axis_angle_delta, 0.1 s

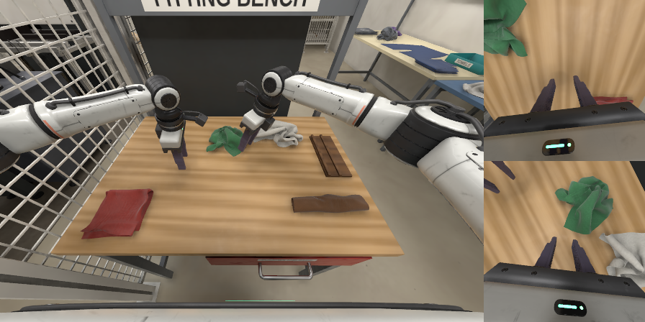R 598 -14 957, 14 29 -95, 80 -60 -6, 40. L 532 211 941, 8 12 -99, -99 -10 -10, 47. Base. Head 0 49. Camera 148 0 1373, 66 0 -75, 0 -100 0

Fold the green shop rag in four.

right position: 0.6 0.7 -0.6; rotation: -0.07 -0.20 -0.98 7.7
left position: 3.2 -2.6 -0.2; rotation: -0.85 -0.51 0.09 5.9; gripper: 4.2
base: 0.0 0.0 0.0
head: 0.0 -0.1
